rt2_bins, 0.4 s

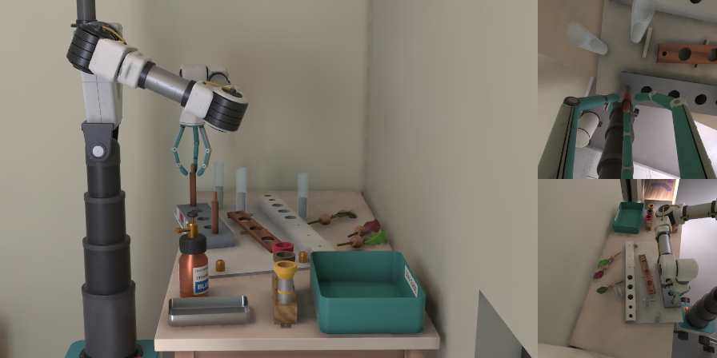R 263 71 157, -1 2 -100, -10 -99 -1, 33, tips 0 -24 199, 19 11 200, -21 11 200. Base. Camera 442 -2296 705, 2 97 -24, 100 -2 0

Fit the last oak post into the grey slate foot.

0 127 129 148 127 125 128 225 128 133 128 122 124 128 133 126 128 128 128 128
